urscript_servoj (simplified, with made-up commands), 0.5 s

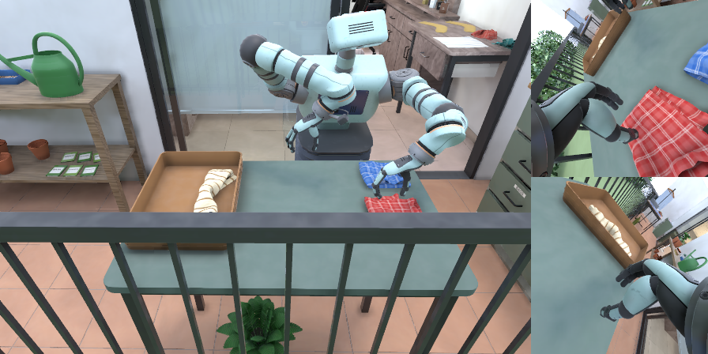R joints 149 54 -111 102 -119 133 -77, 530 -169 933, 0 2 -100, 3 -100 -2, 51, tips 12 7 105, 18 71 105, 3 70 105. L joints 107 35 -46 49 127 -100 -23, 703 53 902, 12 2 -99, -3 100 2, 49, tips 13 -8 104, 17 -70 105, 3 -70 105. Torso joints 82. Base. Camera 1407 -240 1468, -81 -4 -59, -4 100 -2
right: servoj([2.5956, 0.9361, -1.9356, 1.7753, -2.0758, 2.3238, -1.3375])
right: rq_move(95)
right: set_thumb([0.012, 0.007, 0.105])
right: set_index([0.018, 0.071, 0.105])
right: set_middle([0.003, 0.070, 0.105])
left: servoj([1.8609, 0.6135, -0.8021, 0.8574, 2.2208, -1.7471, -0.4089])
left: rq_move(99)
left: set_thumb([0.013, -0.008, 0.104])
left: set_index([0.017, -0.070, 0.105])
left: set_middle([0.003, -0.070, 0.105])
set_torso([0.082])
set_base([0.000, 0.000, 0.0000])

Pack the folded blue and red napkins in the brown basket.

right: set_middle([0.003, 0.071, 0.105])
left: servoj([1.8329, 0.5741, -0.7898, 0.8194, 2.1851, -1.6920, -0.4654])
left: rq_move(81)
left: set_thumb([0.013, -0.005, 0.104])
left: set_index([0.018, -0.074, 0.105])
left: set_middle([0.003, -0.073, 0.105])
